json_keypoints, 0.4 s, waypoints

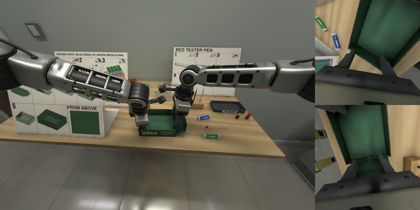R 459 -80 55, 0 15 -99, 100 -1 0, 61. L 462 69 46, 41 6 -91, -90 -15 -41, 70. Base. Head 0 40. Camera 123 0 413, 77 0 -64, 0 -100 0
{"right": {"points": [458.8, -98.3, 173.6, 418.4, -80.0, 54.9, 499.9, -80.6, 55.0]}, "left": {"points": [413.3, 61.7, 155.2, 421.6, 62.3, 27.3, 502.5, 75.9, 64.2]}, "base": [0.0, 0.0, 0.000], "head": [0.000, 0.698]}

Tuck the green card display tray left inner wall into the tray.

{"right": {"points": [459.0, -99.9, 179.4, 418.9, -83.3, 60.5, 499.3, -83.7, 60.5]}, "left": {"points": [440.4, 62.6, 195.5, 423.6, 61.1, 68.5, 510.7, 69.7, 88.6]}, "base": [0.1, 0.1, 0.000]}
